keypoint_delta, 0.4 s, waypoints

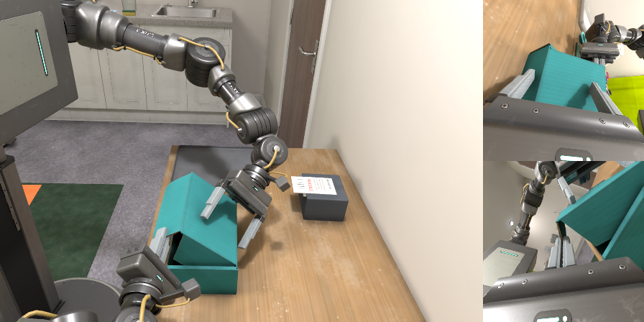R -127 502 517, 6 -4 100, 50 87 0, 2. L -7 535 580, -46 45 -77, -70 -71 0, 106. Base. Camera 644, 3 53 85, 100 -5 0

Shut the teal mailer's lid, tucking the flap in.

R495495500503497500501508500 L498500499504507501499499502 B500500500
